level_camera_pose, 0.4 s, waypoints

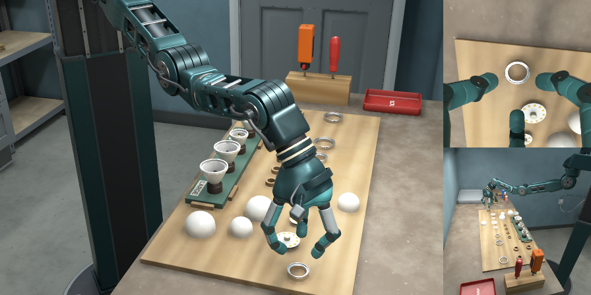R 115 560 709, 0 100 0, -74 0 68, 48, tips 0 -32 152, 28 16 152, -28 16 152. Base. Camera 642, -1 47 88, 100 3 0
R529640427500600500426500568048t500500500i500500500m500500500 B500500500

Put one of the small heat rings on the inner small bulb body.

R529648427500600500426500568048
